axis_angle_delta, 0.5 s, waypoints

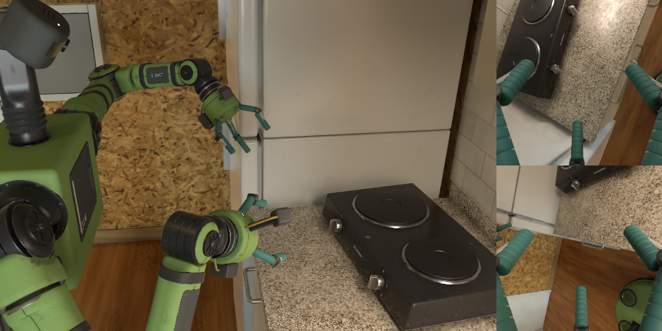R 440 -86 232, 50 71 -49, 63 -69 -35, 102. L 457 248 264, 53 -55 -64, -74 -68 -2, 102. Camera 352 -833 730, 8 90 -43, 100 -10 -1

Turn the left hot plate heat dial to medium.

right position: 0.0 0.1 0.0; gripper: 10.2
left position: 1.9 -0.1 -7.4; rotation: -0.98 0.06 0.20 24.7; gripper: 9.5
